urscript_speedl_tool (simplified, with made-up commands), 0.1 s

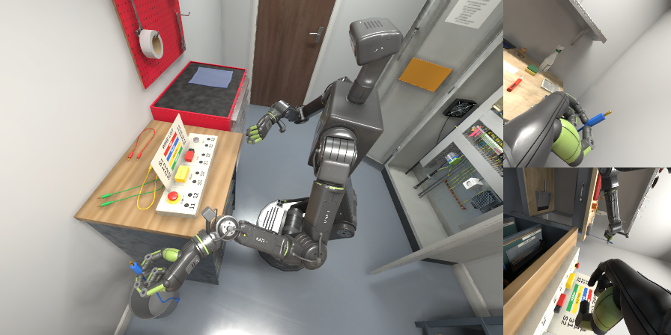R 20 594 694, -90 43 -5, 2 -8 -100, 15, tips 17 26 107, 17 68 107, 6 43 74, -10 40 66, -22 39 60. L -218 508 105, -99 9 -8, -7 11 99, 0, tips 17 -38 105, 19 -56 107, 6 -45 63, -10 -43 56, -22 -42 51. Base. Camera 1630, 6 76 65, 100 -8 0

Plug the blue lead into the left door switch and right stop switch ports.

right: speedl(in_tool([-0.009, 0.182, 0.072, -0.13, -0.27, -0.25]), a=5)
right: rq_move(216)
right: set_thumb([0.000, 0.000, 0.000])
right: set_index([0.000, 0.000, 0.000])
right: set_middle([0.000, 0.000, 0.000])
right: set_ring([0.000, 0.000, 0.000])
right: set_little([0.000, 0.000, 0.000])
left: speedl(in_tool([0.141, 0.018, 0.155, -0.17, 0.01, -0.03]), a=5)
left: rq_move(255)
left: set_thumb([0.000, 0.000, 0.000])
left: set_index([0.000, 0.000, 0.000])
left: set_middle([0.000, 0.000, 0.000])
left: set_ring([0.000, 0.000, 0.000])
left: set_little([0.000, 0.000, 0.000])
set_base([0.000, 0.000, 0.00])
